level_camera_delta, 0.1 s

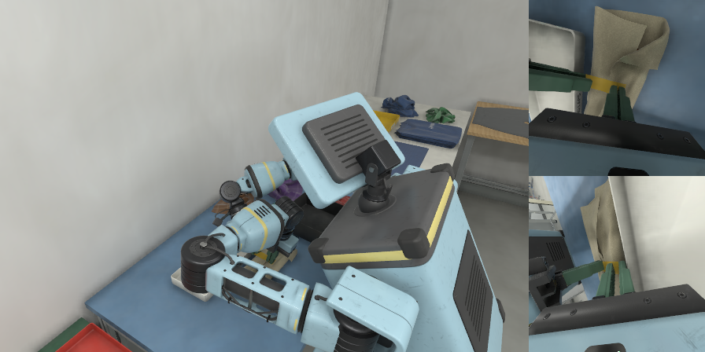R -35 785 872, 41 75 -53, -64 64 42, 9. L 16 789 835, -22 97 13, 81 26 -53, 2. Base. Camera 821, 0 50 86, 100 1 0

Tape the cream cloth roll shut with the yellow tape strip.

R499499500500500500508 L500501500500500500504 B500500500
